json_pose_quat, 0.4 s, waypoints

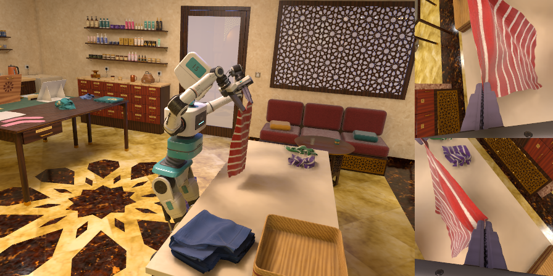R 448 -147 510, 53 35 -77, 72 -67 20, 2. L 447 101 508, 52 -42 -74, -82 -1 -57, 2. Base. Camera 805 -1822 857, -30 90 -30, 94 33 5
{"right": {"position": [0.448, -0.147, 0.510], "rotation": [0.044, -0.848, -0.407, -0.336], "gripper": 0.002}, "left": {"position": [0.447, 0.101, 0.508], "rotation": [0.062, -0.615, 0.701, -0.355], "gripper": 0.002}, "base": [0.000, 0.000, 0.000]}

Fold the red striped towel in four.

{"right": {"position": [0.448, -0.147, 0.509], "rotation": [0.040, -0.846, -0.411, -0.338]}, "left": {"position": [0.447, 0.102, 0.508], "rotation": [0.062, -0.616, 0.701, -0.355], "gripper": 0.003}}
